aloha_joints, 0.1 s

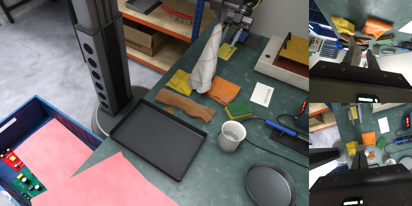R joints 85 20 -94 109 -64 -6 88, 459 -18 378, 0 38 -93, 100 0 0, 2. L joints 49 42 -88 83 -34 16 30, 460 165 170, -1 -74 -67, 100 -1 0, 37. Torso joints 945. Base. Camera 637 -634 741, -35 51 -79, 83 56 0
[0.853, 0.736, -1.529, 1.448, -0.601, 0.280, 0.523, 0.34, 1.487, 0.341, -1.636, 1.908, -1.120, -0.098, 1.530, 0.02, 0.945, 0.000, 0.000, 0.000]

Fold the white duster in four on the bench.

[0.853, 0.736, -1.529, 1.448, -0.600, 0.281, 0.523, 0.34, 1.487, 0.341, -1.636, 1.907, -1.121, -0.098, 1.532, 0.00, 0.945, 0.000, 0.000, 0.000]
